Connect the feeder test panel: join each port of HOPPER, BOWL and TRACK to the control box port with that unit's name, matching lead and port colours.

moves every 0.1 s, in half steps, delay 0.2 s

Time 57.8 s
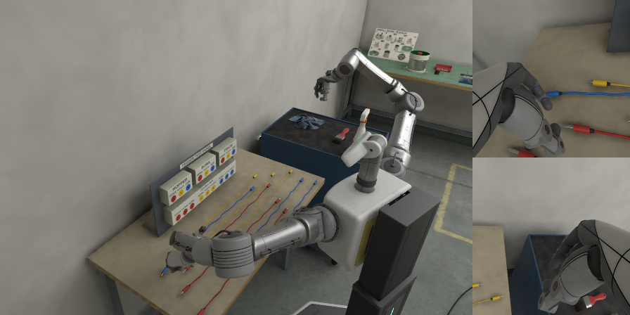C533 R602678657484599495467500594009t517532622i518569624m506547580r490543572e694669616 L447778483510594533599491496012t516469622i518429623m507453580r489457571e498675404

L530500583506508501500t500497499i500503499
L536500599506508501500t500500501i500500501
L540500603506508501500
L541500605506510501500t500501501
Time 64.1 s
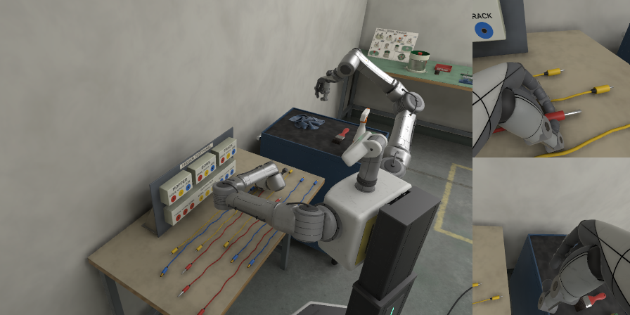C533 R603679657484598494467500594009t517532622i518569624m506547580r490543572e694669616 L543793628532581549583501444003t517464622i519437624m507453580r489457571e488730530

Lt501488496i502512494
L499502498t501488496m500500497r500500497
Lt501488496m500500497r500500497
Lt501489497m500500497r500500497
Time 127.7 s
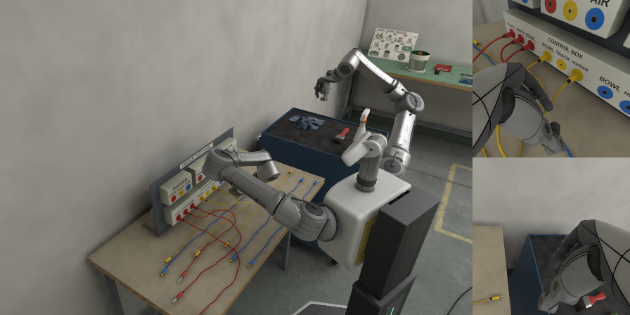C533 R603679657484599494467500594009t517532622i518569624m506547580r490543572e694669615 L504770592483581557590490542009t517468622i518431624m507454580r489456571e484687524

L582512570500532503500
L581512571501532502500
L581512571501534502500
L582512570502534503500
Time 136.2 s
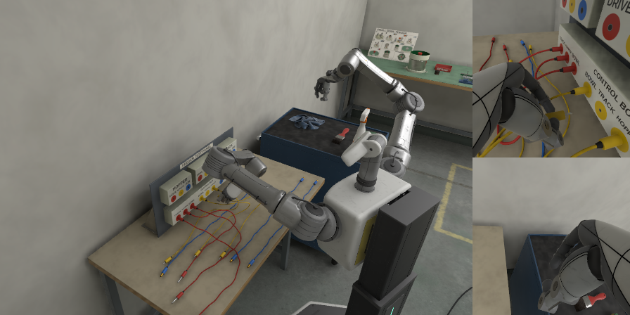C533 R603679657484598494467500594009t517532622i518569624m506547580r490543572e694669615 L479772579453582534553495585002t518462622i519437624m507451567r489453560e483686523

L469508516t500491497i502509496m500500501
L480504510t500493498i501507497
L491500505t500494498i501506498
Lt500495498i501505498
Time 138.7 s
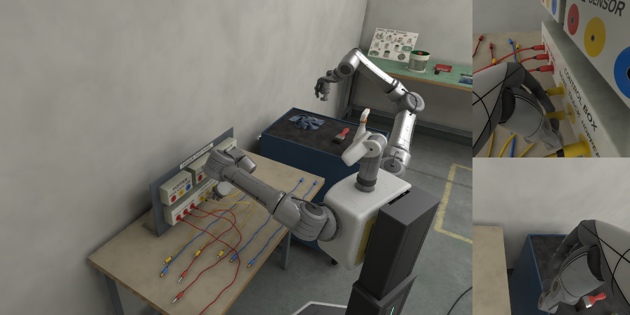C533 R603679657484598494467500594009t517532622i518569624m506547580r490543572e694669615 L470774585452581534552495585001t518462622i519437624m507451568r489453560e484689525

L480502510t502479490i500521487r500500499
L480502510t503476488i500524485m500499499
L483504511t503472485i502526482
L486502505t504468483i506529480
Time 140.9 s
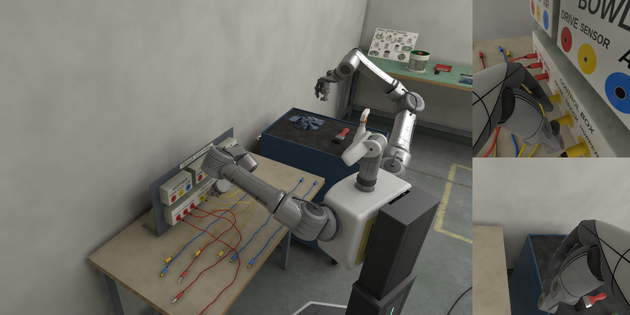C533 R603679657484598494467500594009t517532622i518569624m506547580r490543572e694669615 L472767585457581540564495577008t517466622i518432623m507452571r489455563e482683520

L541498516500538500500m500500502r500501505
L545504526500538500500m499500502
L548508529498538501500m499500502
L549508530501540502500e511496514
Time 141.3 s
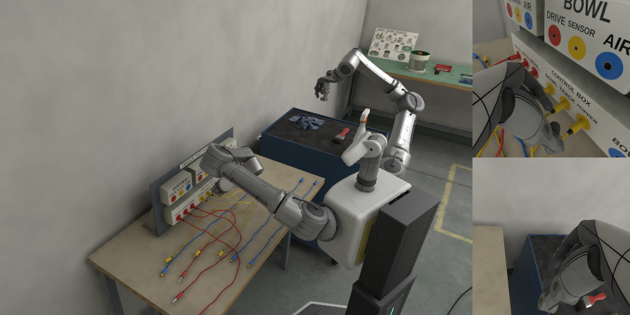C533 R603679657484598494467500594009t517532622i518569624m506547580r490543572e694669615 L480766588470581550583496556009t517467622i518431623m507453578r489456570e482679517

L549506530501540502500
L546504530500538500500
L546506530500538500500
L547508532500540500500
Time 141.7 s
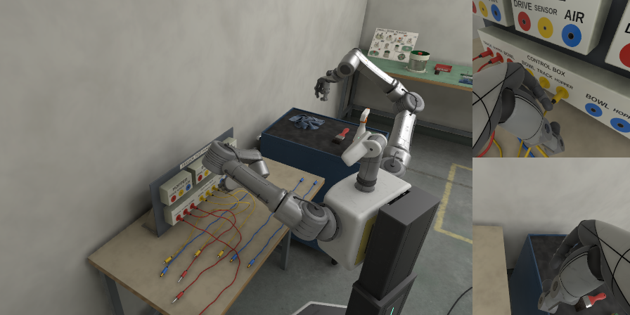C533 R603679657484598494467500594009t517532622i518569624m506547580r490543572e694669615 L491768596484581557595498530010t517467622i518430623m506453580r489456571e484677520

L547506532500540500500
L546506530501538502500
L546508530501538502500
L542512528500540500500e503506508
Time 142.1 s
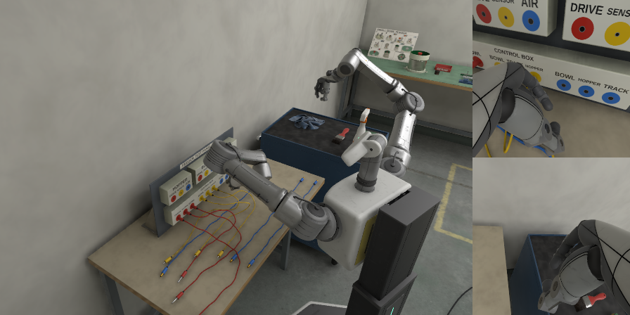C533 R603679657484598494467500594009t517532622i518569624m506547580r490543572e694669615 L502770603500581558600498502010t517467622i518430623m506453580r489456571e485678521

L535518526502540499500e502508506
L529526521503538500500e494518502
L522534516501538502500e490526500
L520536512500538500500e488530497
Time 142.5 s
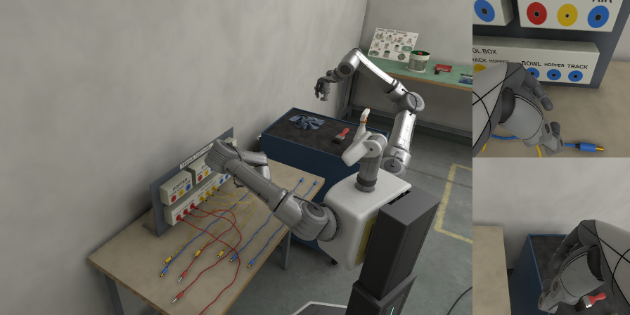C533 R603679657484598494467500594009t517532622i518569624m506547580r490543572e694669615 L511774609517581556596499473010t517467622i518430623m506453580r489456571e486678523

L518536514502536499500e493526501
L514528512503530500500e494522502
L509520505501522502500
L504512502500512500500
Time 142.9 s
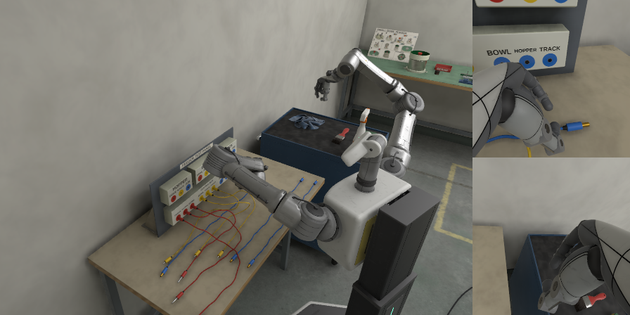C533 R603679657484599494467500594009t517532622i518569624m506547580r490543572e694669615 L517781613531581550585500448010t517467622i518430623m506453580r489456571e484683523

hold
hold
L500498497502500499500
L500498497
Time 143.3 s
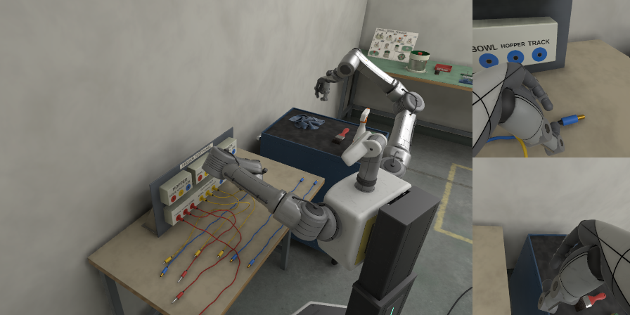C533 R603679657484598494467500594009t517532622i518569624m506547580r490543572e694669615 L518784614534581547581500441010t517467622i518430623m506453580r489456571e484686523

hold
L501500502
L503506508
L508514517
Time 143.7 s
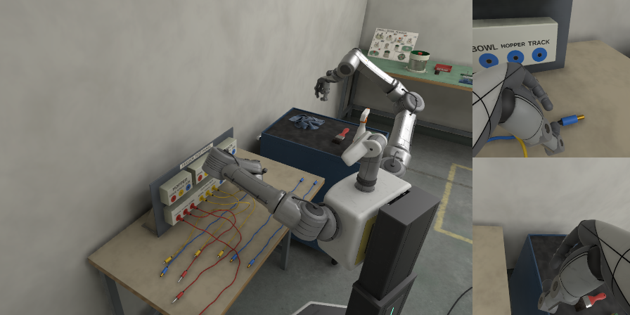C533 R603679657484598494467500594009t517532622i518569624m506547580r490543572e694669615 L518784614535581548581500441010t517467622i518430623m506453580r489456571e483686523

L512520529
L512524531
L508524524
L505522514
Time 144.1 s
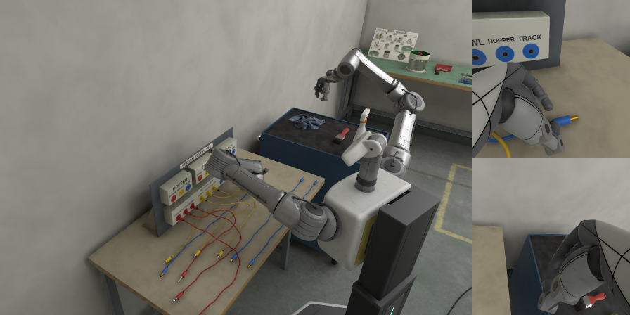C533 R603679657484599494467500594009t517532622i518569624m506547580r490543572e694669615 L520787619535581547581500441010t517467622i518430623m506453580r489456571e485689527

L502520503
L500516497
L500512497
L500506497
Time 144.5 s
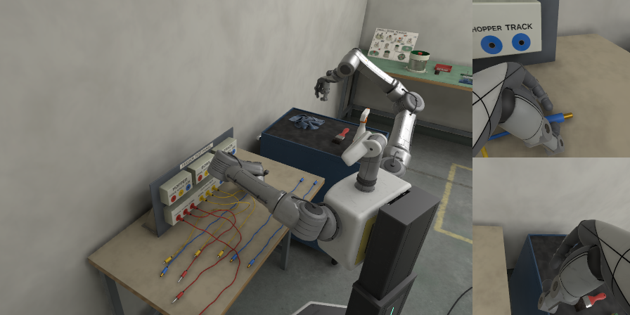C533 R603679657484598494467500594009t517532622i518569624m506547580r490543572e694669615 L521792622535581547581500441010t517467622i518430623m506453580r489456571e487694531

Li500500501
Lt500498500i500502499
Lt500494499i501506498m500500497r500500497
Lt500490497i501510496
Lt501489497i502510496m500500496r500500497
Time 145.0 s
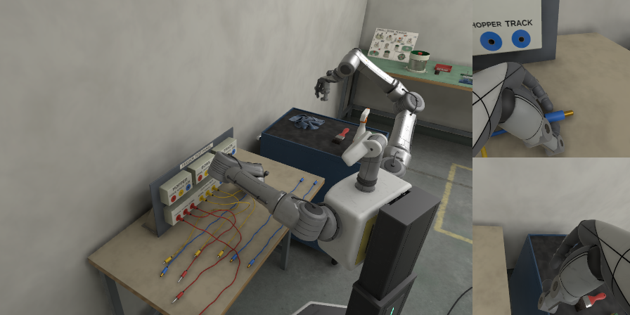C533 R603679657484598494467500594009t517532622i518569624m506547580r490543572e694669615 L521793622534581548581500441009t517467621i518431623m506453580r489456571e487695531

Lt500491498i501508497m500500497r500500497
Lt500492498i501508497m500500497r500500497
Lt500492498m501500497r500500497
Lt500491498i501508497m500500497r500499497
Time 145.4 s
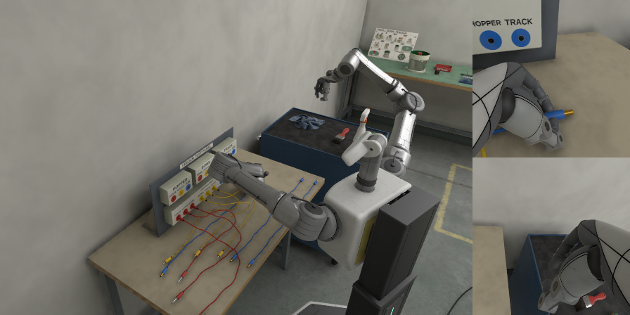C533 R603679657484598494467500594009t517532622i518569624m506547580r490543572e694669615 L521794622535581548581500441000t518462620i519437621m506453575r489456567e487696531

Lt500492498i501507498m500500497r500499497
L499498498t500491498i501508497m500500497r500499497
L499492498t500491497m500499497
L500480497t501490497i502510496r500499498e508480504
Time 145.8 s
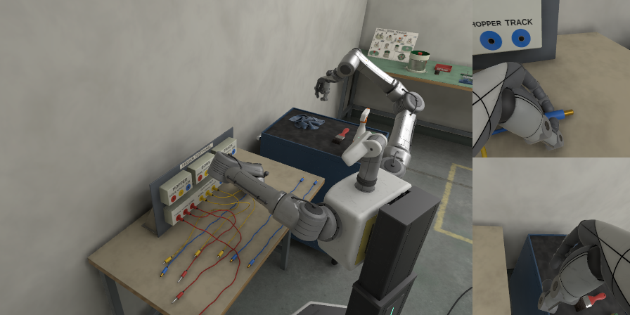C533 R603679657484598494467500594009t517532622i518569624m506547580r490543572e694669615 L521794622534581548581500441000t518461621i519437622m507453571r489455563e487696531

L500466497500498500500t500492498i501508497m500499498e508468501
L498460494499492498500t500496499i501505499m500499499r500498499
L494464492499482496500t500497499i501503499
L491474492498474494500t500497499
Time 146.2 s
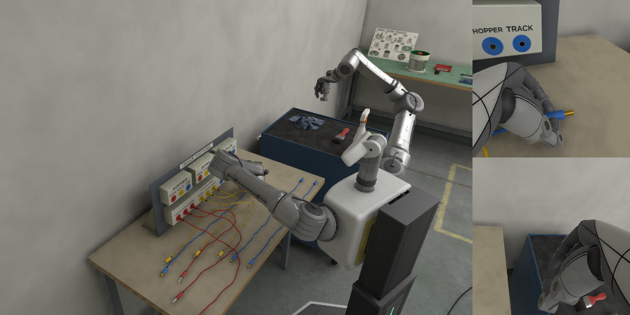C533 R603679657484599494467500594009t517532622i518569624m506547580r490543572e694670615 L521790622534581548581500442000t518461621i519437622m507452568r489454561e488692531

L490482490498468494500t500496499
L490486490499464493500t500495499i500505498
L489488489498462491500t500495499
L489488489497462492500t500494498i501507497
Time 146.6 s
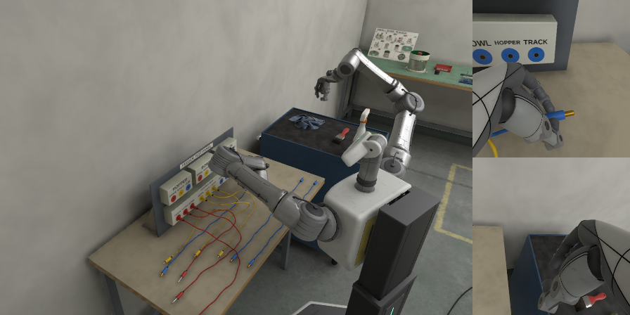C533 R603679657484598494467500594009t517532622i518569624m506547580r490543572e694669615 L519784621528580552590496457002t518462622i519437623m507451568r489453560e489688530

L489488489497462492500t500492497i501508496
L489488489498462491500t501491497i502509496e515498516
L487488490498462491500t501490496i502510495e516500518
L488488491497462492500t500489496i502511495e512508516
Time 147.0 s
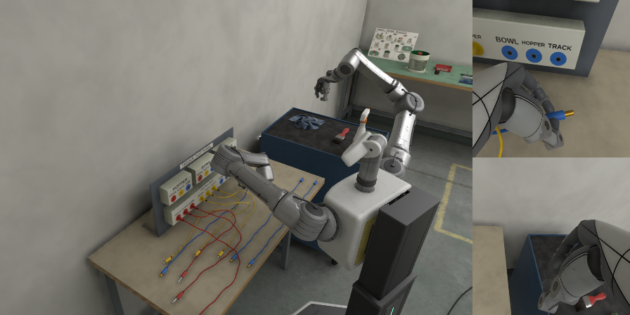C533 R603679657484598494467500594009t517532622i518569624m506547580r490543572e694669615 L516782619518580558598490484001t518462622i519437623m507451568r489453560e490688532

L490488490497462492500t500490497i501510496e512510516
L490488490499462493500t501489496i502511495
L490486490502462493500t500489496
L489488489504462492500t500488496i502512494
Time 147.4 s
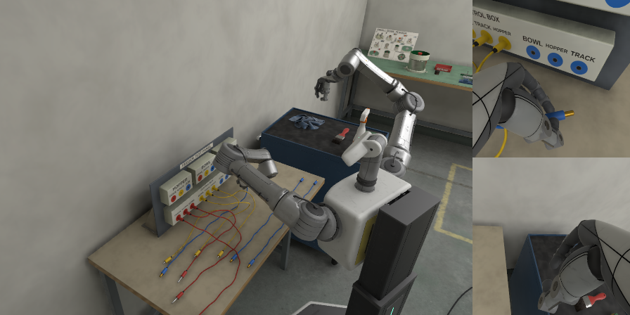C533 R603679657484598494467500594009t517532622i518569624m506547580r490543572e694669615 L513780617506580560598484513001t518461622i519438623m507451568r489453560e493688535

L487488490505462494500t500492497i501508496
L488488491505462494500t500495499i501505498
L488488491504462492500t500495499
L490488490504462492500t500495499
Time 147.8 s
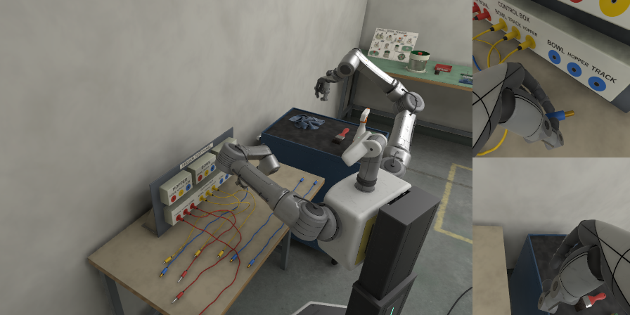C533 R603679657484599494467500594009t517532622i518569624m506547580r490543572e694669615 L510777616493579561589478539000t518461622i519438623m507451568r489453560e494690537

L490488490505462494500t500495498
L488488491504462495500
L488488491504462495500
L486490495505464494500
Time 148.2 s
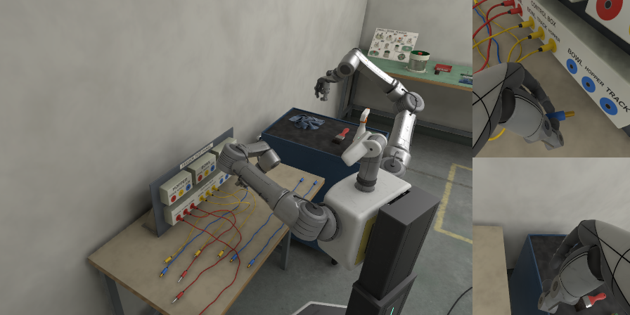C533 R603679657484598494467500594009t517532622i518569624m506547580r490543572e694669615 L507775614480577560573472562001t518462622i519437623m507451568r489453560e495691539

L482492499505470494500
L474498505502478496500
L465504514500488497500
L468506517502496499500
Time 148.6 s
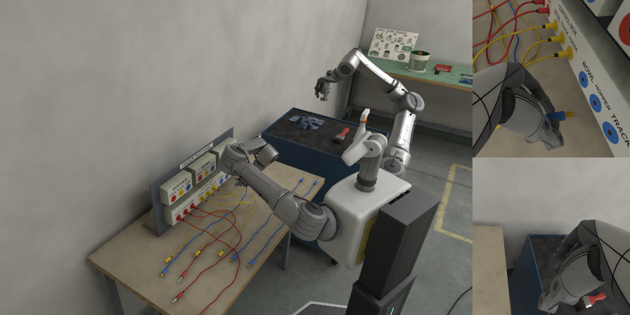C533 R603679657484598494467500594009t517532622i518569624m506547580r490543572e694669615 L503773614467577555552466578001t518462622i519437623m507451568r489453560e497694540

L477504513
L486502505t500495498
Lt500495498
Lt500495499
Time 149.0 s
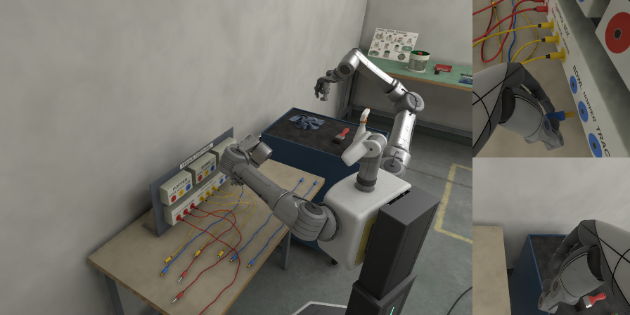C533 R603679657484599494467500594009t517532622i518569624m506547580r490543572e694669615 L497774617466577554549466580001t518462622i519437623m507451568r489453560e497696541

Lt500495499
hold
L499498498
L497496500499498498500
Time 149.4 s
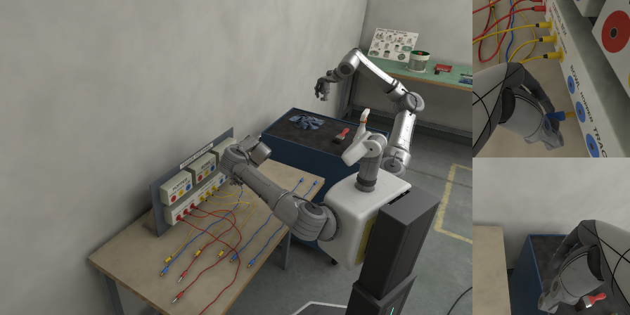C533 R603679657484598494467500594009t517532622i518569624m506547580r490543572e694669615 L497775617466577554549466580001t518462622i519437623m507451568r489453560e497696541

L496496501498496497500
L494496502496494495500
L492498503
L490498503500496497500
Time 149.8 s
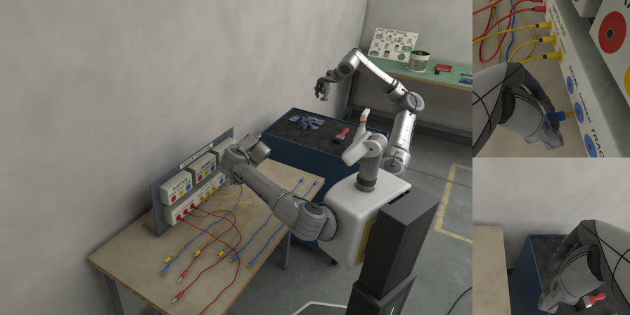C533 R603679657484598494467500594009t517532622i518569624m506547580r490543572e694669615 L496774618466578553548466581001t518462622i519437623m507451568r489453560e497696541

L491498502
L493496501
hold
hold
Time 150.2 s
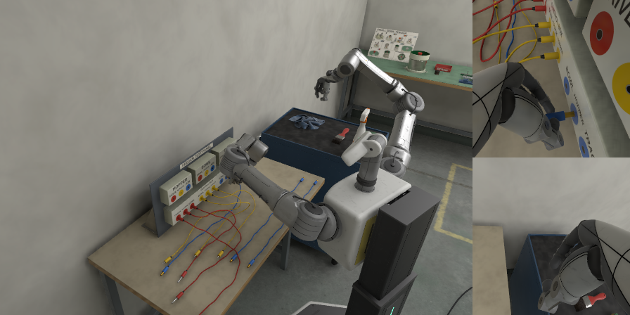C533 R603679657484598494467500594009t517532622i518569624m506547580r490543572e694669615 L494774619466579551544466583001t518462622i519437623m507451568r489453560e497697541

hold
L493498501t500490497i502510495m500500501r500501501
L488498504t501485494i503515491
L483500508t501483493i503517490
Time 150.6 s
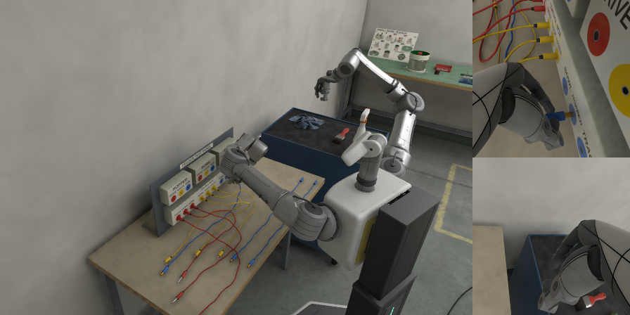C533 R603679657484598494467500594009t517532622i518569624m506547580r490543572e694669615 L493774620466579551545466583001t518462622i519437623m507451568r489453560e497697541

L479502512500500500500t501480492i503519489
L479504512t502477490i503522487m500500499
L480502510t503473487i503525483r500500499
L483500508t503470485i504528481
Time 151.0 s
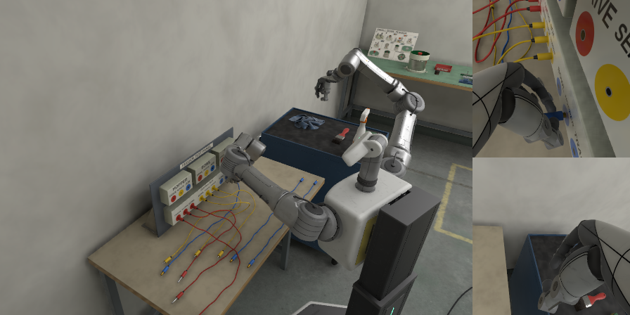C533 R603678657484598495467500594009t517532622i518569624m506547580r490543572e694669615 L491774621467579551545466583000t518461622i521438622m507451569r489454561e498698542

Lt504467482i507530478
L490498503t504465480i507531477
L493500501t504466480
Lt504466480
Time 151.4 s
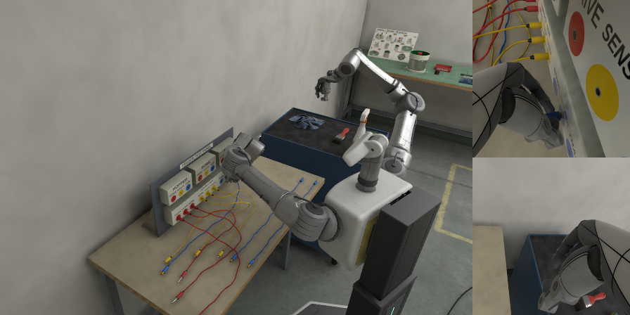C533 R603678657484598495467500594009t517532622i518569624m506547580r490543572e694669616 L490774622467579551545466583000t518461622i519438622m507451568r489454560e498699542

Lt504466480
Lt504466480
Lt504466480
Lt503473486i505525484
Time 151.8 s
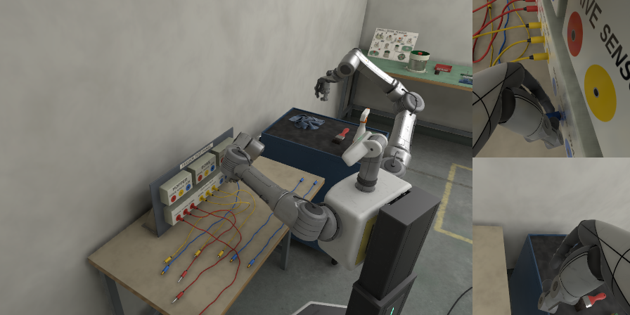C533 R603679657484598494467500594009t517532622i518569624m506547580r490543572e694669616 L490774622466579551545466583000t518460622i519438622m507451568r489454560e498698542

L496498498t501490497i502509496
L499496498t500501500i500499500
hold
L502498499t500501500i499499500
L508500494501502502500t500501500i500499500
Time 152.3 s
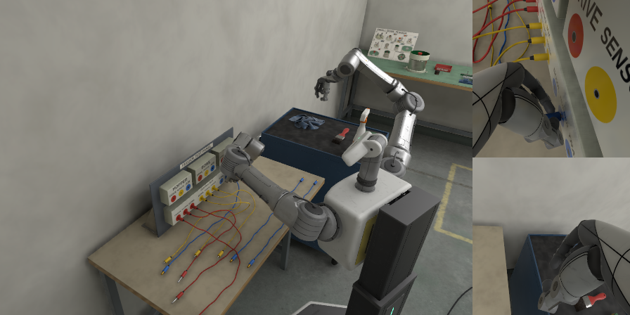C533 R603679657484598494467500594009t517532622i518569624m506547580r490543572e694669616 L490774622466579551545466583001t518461622i520437623m507451568r489454560e498698542

L513502490502506503500t500503500i500497500
L516502485504508505500t500504500
L519502482504508505500i500498500
L515502483504506505500m500501503r500501503
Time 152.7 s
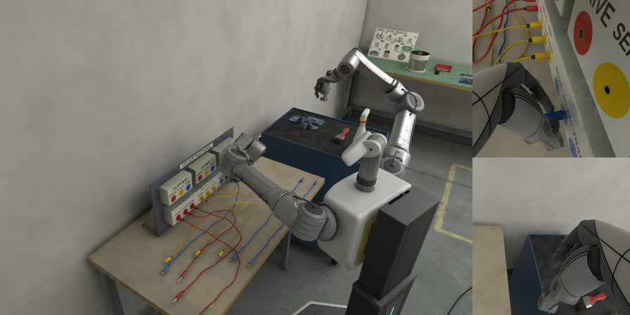C533 R603679657484598494467500594009t517532622i518569624m506547580r490543572e694669615 L492774621466578553547466581005t517464622i519434623m507451568r489454560e498698542

L509500488501504504500i499499500m500501507r500501506
L504500492i499499501m500502508r500501506
L502500496500502500500m500501508r500501506
Lm500500502r500501505
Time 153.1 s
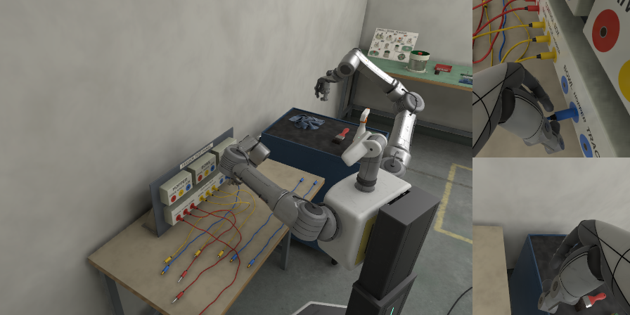C533 R603679657484598494467500594009t517532622i518569624m506547580r490543572e694669615 L495775619466576555552466578007t517466622i519433623m507453573r489455564e496696541

Lm500500502r500501504
Lt500499500i500502500m500499503r500501503
Lt501495500i501505500
L500498497i501505500
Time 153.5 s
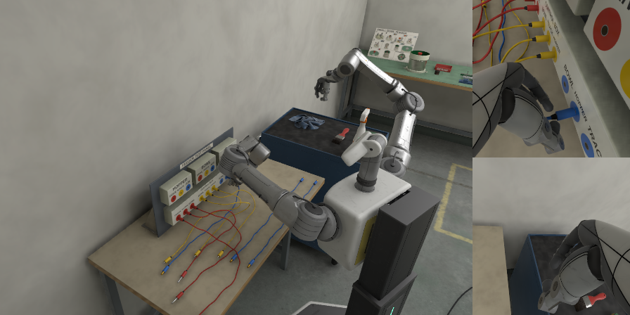C533 R603679657484598494467500594009t517532622i518569624m506547580r490543572e694669615 L495775619467576556552466578007t517466622i518432624m507454577r489456570e496696540

Lt501495500i501505500
Lt501495500i500505500
Li500505500
Lt500501500i500506500
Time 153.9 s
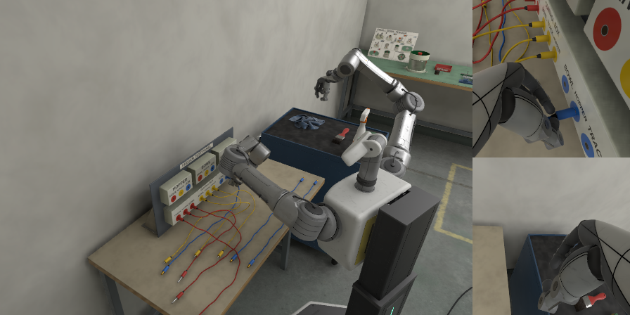C533 R603679657484598494467500594009t517532622i518569624m506547580r490543572e694669615 L495775619467576556552466578000t518461622i519437624m507453580r489457572e496696540

Lt501494498i501506497r500500499
Lt502484494i503515491m500500497r500500497
Lt503476489i505521485
Lt503474487i505523484m500500496r500500497
Lt503474487m500500497r500500497
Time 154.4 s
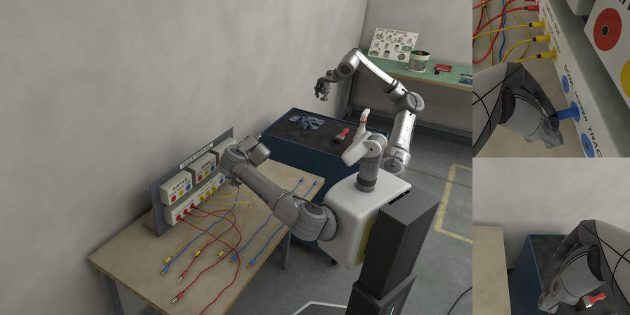C533 R603679657484598494467500594009t517532622i518569624m506547580r490543572e694669615 L495775619467576556552466578000t518460623i519441624m507453579r489457570e496696540

Lt503474487m500500497r500500497
Lt503474487m500500497r500500497
L496498498t503474487m500500497r500499497
L490498500t503474487m500500497r500499497
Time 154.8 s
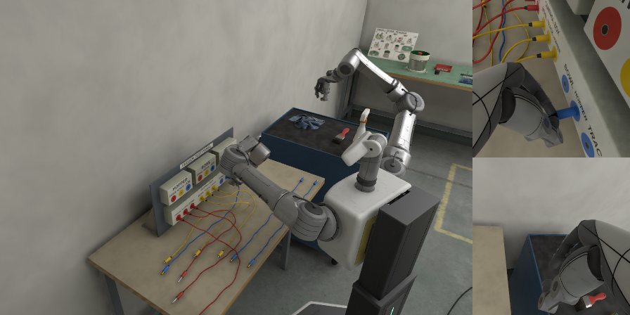C533 R603679657484598494467500594009t517532622i518569624m506547580r490543572e694669615 L495775619467576556552466578000t518459623i519441624m507453575r489457566e496696540

L484498505t503474487m500500497r500499497
L481498508t503475487m500500497
L481498508t503475487i505523485m500500497r500499498
L484496505t503475487m500499498
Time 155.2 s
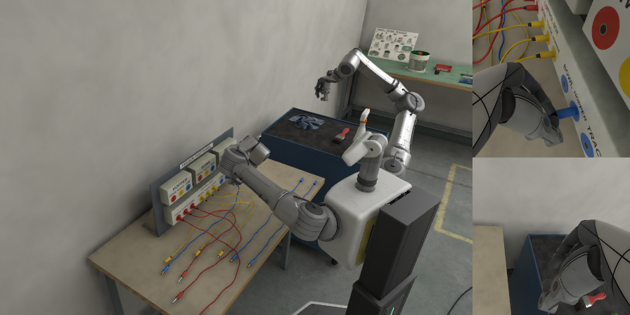C533 R603678657484598494467500594009t517532622i518569624m506547580r490543572e694669615 L495775619467576556553466578000t518458623i519441624m507452571r489456563e496696540

L487496503t503475488r500498499
L493496501t503475488m500499499
L496496498t503475488
L496496498t503475487
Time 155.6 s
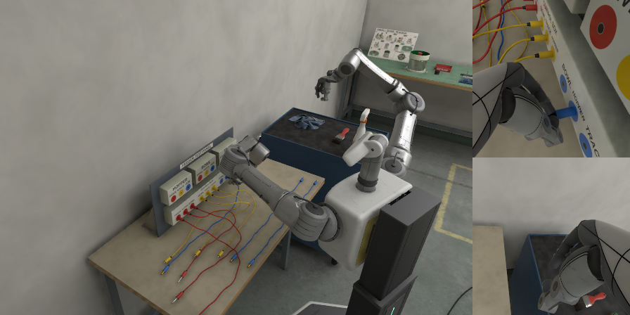C533 R603678657484598494467500594009t517532622i518569624m506547580r490543572e694669616 L494775619467576555552466578000t518459622i519441623m507452568r489454561e497697541

L496496498t503475487
Lt503475487
Lt503475487
Lt503475488i505522486
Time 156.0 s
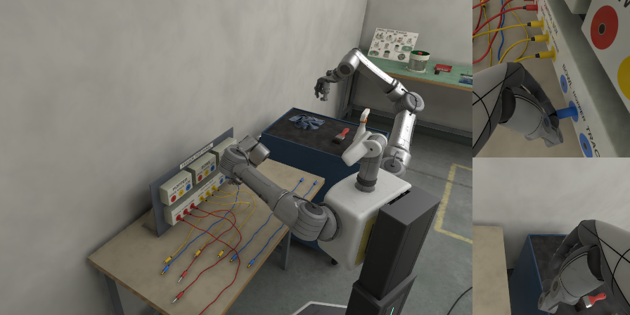C533 R603679657484598494467500594009t517532622i518569624m506547580r490543572e694669616 L494775619467576556552466578000t518459623i519441623m507451568r489453560e496696541

Lt502483492i503515491m500500502r500501502
Lt500497497i501501497m500502507r500501506
Lt499508499i499491500m499501511r500503510
Lt498510500i498489501m499500508
Lt499510501i498489502m500500506r500501505
Lt499504501i499496501m500500502
